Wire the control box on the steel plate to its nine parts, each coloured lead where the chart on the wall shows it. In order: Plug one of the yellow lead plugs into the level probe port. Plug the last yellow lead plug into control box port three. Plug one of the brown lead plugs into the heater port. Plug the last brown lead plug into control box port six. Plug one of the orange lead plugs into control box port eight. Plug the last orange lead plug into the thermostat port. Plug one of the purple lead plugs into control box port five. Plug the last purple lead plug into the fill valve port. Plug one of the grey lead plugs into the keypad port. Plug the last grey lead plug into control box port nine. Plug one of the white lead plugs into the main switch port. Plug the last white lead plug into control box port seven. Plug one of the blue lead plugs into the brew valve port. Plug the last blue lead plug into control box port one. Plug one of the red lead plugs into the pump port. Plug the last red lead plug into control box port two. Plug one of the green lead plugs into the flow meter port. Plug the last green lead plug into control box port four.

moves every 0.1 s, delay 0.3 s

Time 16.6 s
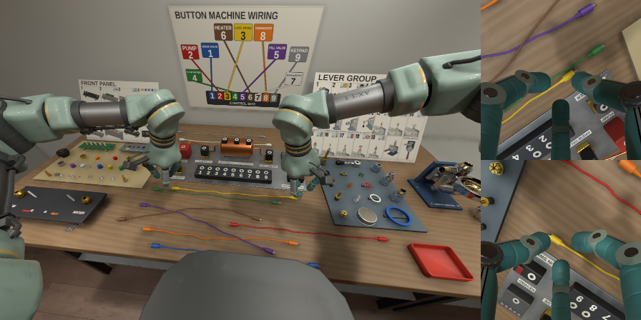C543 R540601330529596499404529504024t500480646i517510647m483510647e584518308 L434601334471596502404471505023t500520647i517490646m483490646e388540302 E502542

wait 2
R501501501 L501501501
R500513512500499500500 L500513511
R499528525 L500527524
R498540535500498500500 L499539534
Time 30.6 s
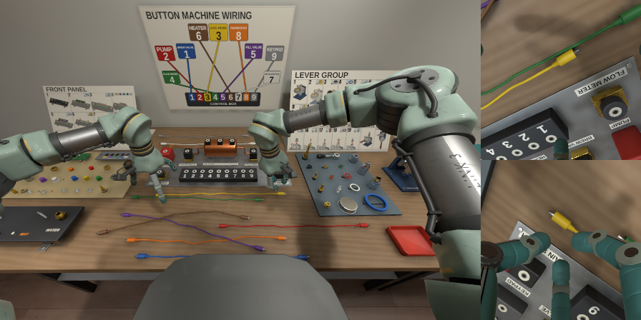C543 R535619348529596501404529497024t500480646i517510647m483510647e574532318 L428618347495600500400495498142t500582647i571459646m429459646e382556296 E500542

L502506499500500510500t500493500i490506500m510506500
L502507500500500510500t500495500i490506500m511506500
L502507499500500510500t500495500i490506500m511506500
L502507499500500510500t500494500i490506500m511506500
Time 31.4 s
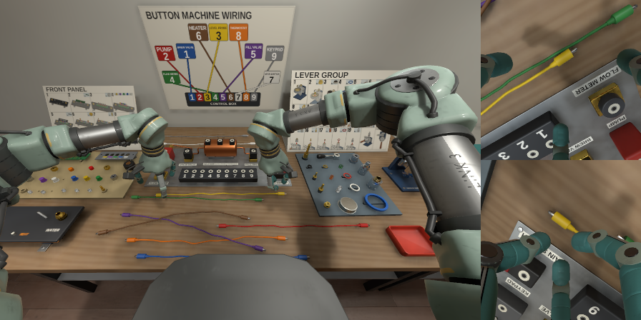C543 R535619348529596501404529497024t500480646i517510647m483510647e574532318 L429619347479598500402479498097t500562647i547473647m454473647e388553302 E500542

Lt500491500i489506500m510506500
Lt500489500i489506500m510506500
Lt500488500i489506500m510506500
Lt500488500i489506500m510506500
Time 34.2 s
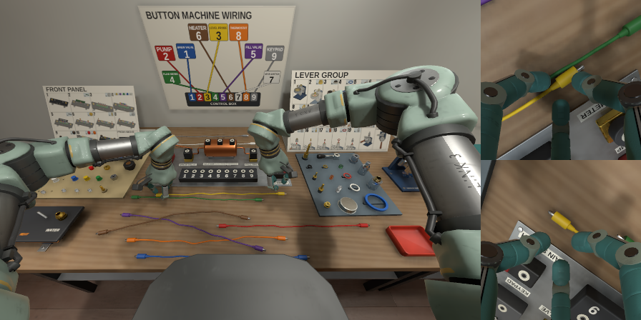C543 R535619348529596501404529497024t500480646i517510647m483510647e574532318 L428631346471596499404471496024t500520647i517490647m483490646e391559304 E500542

L492504498
L491504498
L493504498
Li496502500m503502500
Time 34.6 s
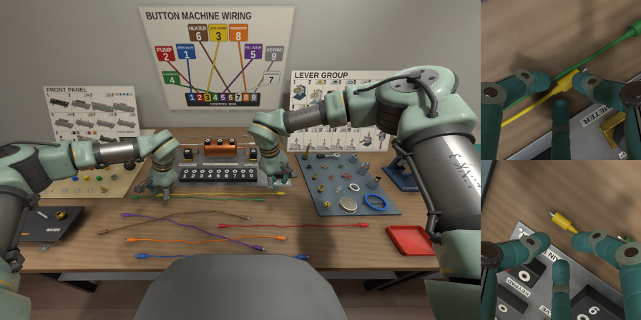C543 R535619348529596501404529497024t500480646i517510647m483510647e574532318 L427633346470595499405470496024t500520646i517490647m483490646e391560304 E500542

L498503498t500501501i495502500m504502500
Lm504502500
Li496502500m504503500
Lt500497500i496503498m504502498
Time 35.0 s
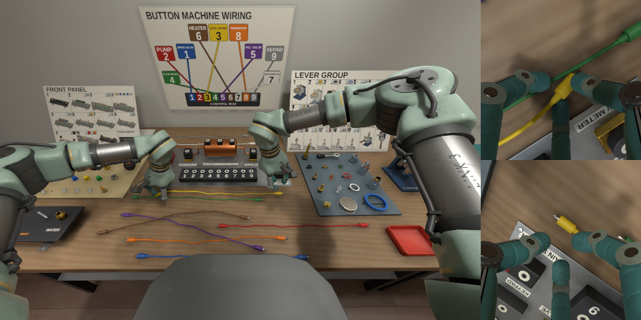C543 R535619348529596501404529497024t500480646i517510647m483510647e574532318 L425633346470595499405470496022t500519646i517491647m483490647e390560303 E500542

Lt500495498i493504496m506504496
Lt500494498i494504496
L499502498t500495499
Lt500495499i494504497m506504497
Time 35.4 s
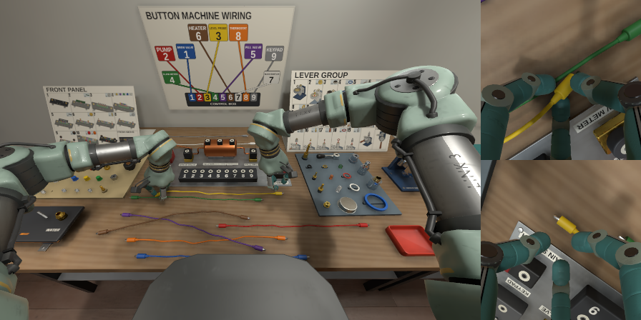C543 R535619348529596501404529497024t500480646i517510647m483510647e574532318 L425633346470596499405470496015t500518646i512493647m488493647e389560303 E500542

Lt500494498i493504496m507504496
Lt500494498i492505496m508505496
L499498498t500493498i491506495m509506495
L500494498t500492497i490507494m510507494
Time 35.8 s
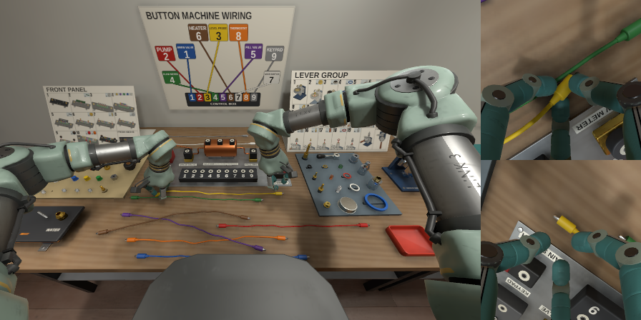C543 R535619348529596501404529497024t500480646i517510647m483510647e574532318 L425633346470595499405470496013t500517645i511493646m488493646e389560303 E500542

L505486499i489507494m511507494
L509480499t500491496i488507493m512507493
L510481499t500491496i487507492m513507493
Lt500491496i487507492m513507492
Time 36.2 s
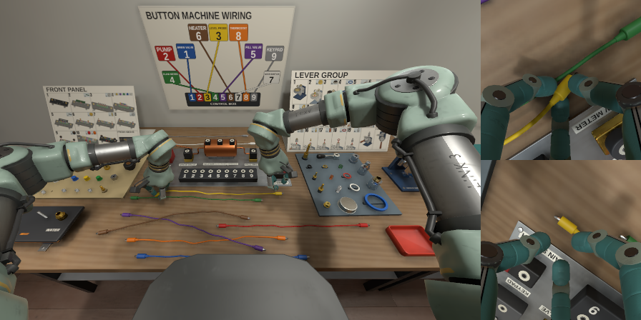C543 R535619348529596501404529497024t500480646i517510647m483510647e574532318 L425633346470595499405470496012t500516645i510493646m489493645e389560303 E500542

hold
hold
hold
L511492500
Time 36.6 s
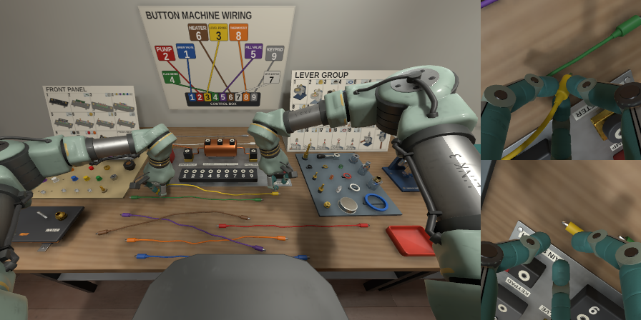C543 R535619348529596501404529497024t500480646i517510647m483510647e574532318 L427628346471596499404471496009t500515645i510495645m490495645e390557303 E500542

L522486500
L532480500
L533480499
L525485499
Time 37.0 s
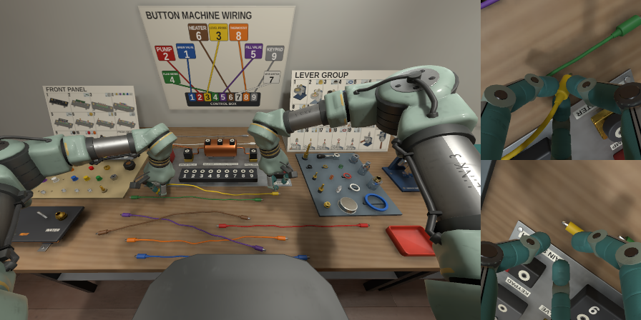C543 R535619348529596501404529497024t500480646i517510647m483510647e575532318 L428627346471596499404471496009t500515645i510495645m490495645e390557304 E500542

hold
hold
hold
hold
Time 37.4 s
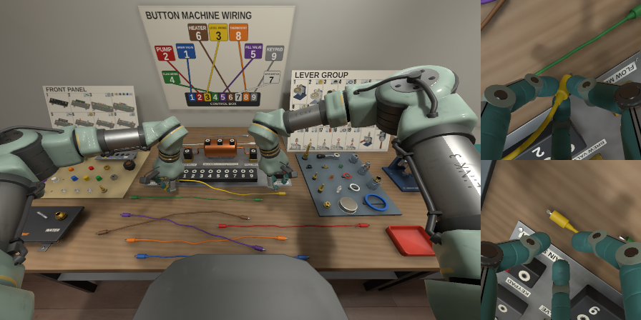C543 R535619348529596501404529497024t500480646i517510647m483510647e574532318 L437622346471596499404471496009t500515645i510495645m490495645e396554308 E500542

hold
R503505499500501495500
R504512498500501489500
R505518498500501484500
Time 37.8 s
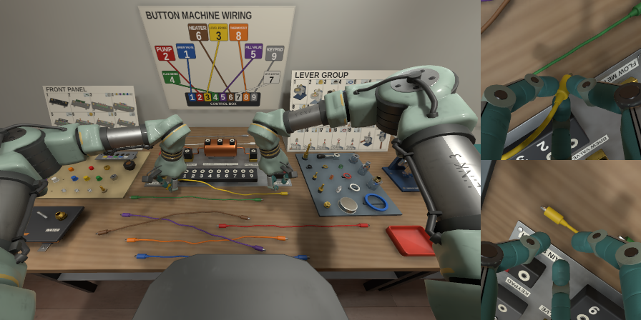C543 R535619348529596501404529497024t500480646i517510647m483510647e574532318 L438621346471596499404471496009t500515645i510495645m490495645e397554309 E500542

R505519498501501482500
R506519497501501482500
R506519497501501482500
R505519498
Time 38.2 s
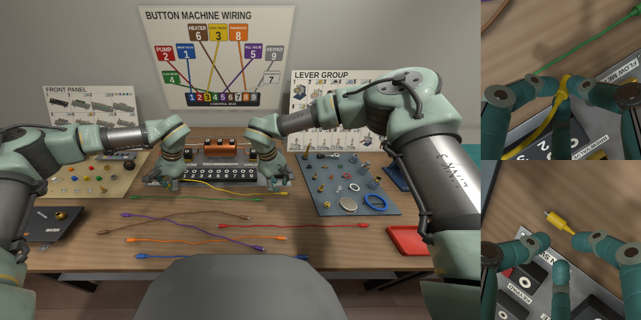C543 R536622348538593501407538498024t500480646i517510647m483510647e569533319 L438621346471596499404471496009t500515645i510495645m490495645e397554309 E500542

R503519498500500493500e485525505
R502516498e497523504 Le502497501
R501514499
R501508499
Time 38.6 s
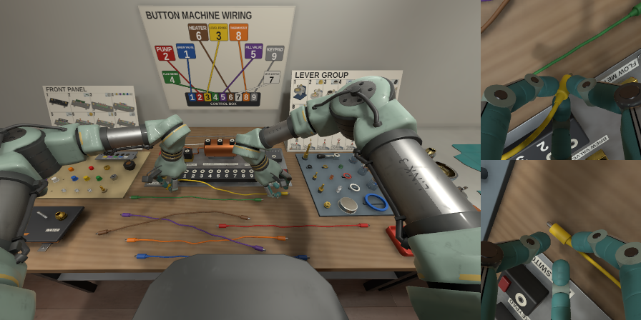C543 R539629347555583501417555499024t500480646i517510647m483510647e557537321 L438621346471596499404471496009t500515645i510495645m490495645e397554309 E500542

hold
hold
Ri500504501m499503501
Rm499504501
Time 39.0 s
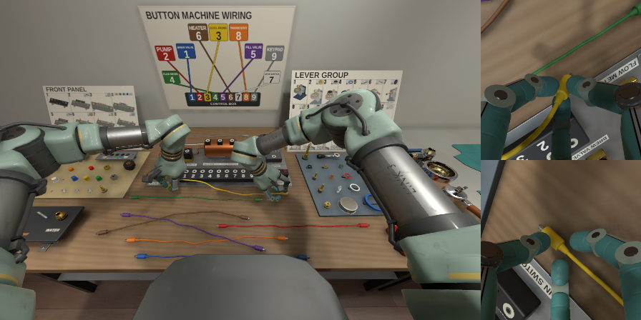C543 R539633347557582500418557499022t500480646i517508646m483508646e556543322 L438621346471596499404471496009t500515645i510495645m490495645e397553309 E500542

Ri501505502m499505502
Ri501506502
Rm499506502
R502498499i501507502
R501490499m499507502
R501486499500500503500i501507502
R502487499500500509500i501506502m499505502
